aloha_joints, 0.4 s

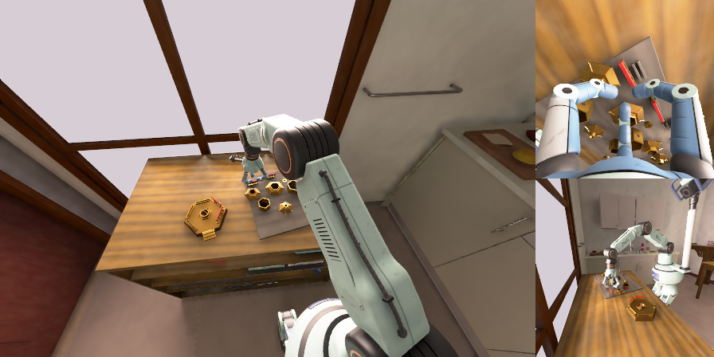R joints -19 52 68 -1 55 67, 590 211 64, -1 2 -100, 67 -74 -2, 24, tips 0 -19 132, 17 10 132, -17 10 132. Torso joints 307. Base. Head -6 50. Camera 47 202 715, 64 -7 -77, -11 -99 0
[-0.329, 0.916, 1.179, -0.013, 0.961, 1.169, 0.17, 0.000, -0.019, 0.132, 0.017, 0.010, 0.132, -0.017, 0.010, 0.132, 0.307, 0.000, 0.000, 0.000, -0.106, 0.872]

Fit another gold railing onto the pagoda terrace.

[-0.209, 0.974, 1.069, -0.020, 1.007, 1.070, 0.17, 0.000, -0.019, 0.132, 0.018, 0.010, 0.131, -0.017, 0.010, 0.132, 0.307, 0.000, 0.000, 0.000, -0.107, 0.872]
